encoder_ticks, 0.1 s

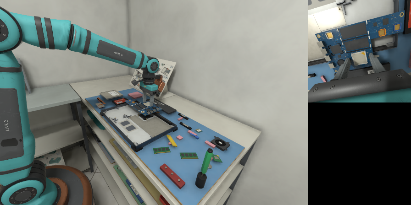R joints -7 4 105 0 71 -5, 680 76 67, 0 1 -100, -19 98 1, 56. Camera 328 -593 431, 46 78 -43, 87 -49 5
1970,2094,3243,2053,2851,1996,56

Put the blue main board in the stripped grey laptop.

2042,2078,3262,2047,2851,1927,46
